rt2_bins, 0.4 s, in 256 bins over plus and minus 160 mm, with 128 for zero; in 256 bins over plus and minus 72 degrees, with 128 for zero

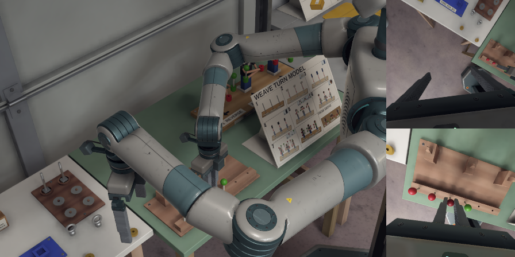R 508 51 77, 0 0 -100, -47 -88 0, 20. L 628 429 380, 0 0 -100, 0 -100 0, 128. Base. Camera 304 1227 1357, 16 -74 -65, -98 -17 -5

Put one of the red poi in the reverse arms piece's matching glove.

0 128 126 165 128 128 128 231 128 128 128 128 128 128 0 128 128 128
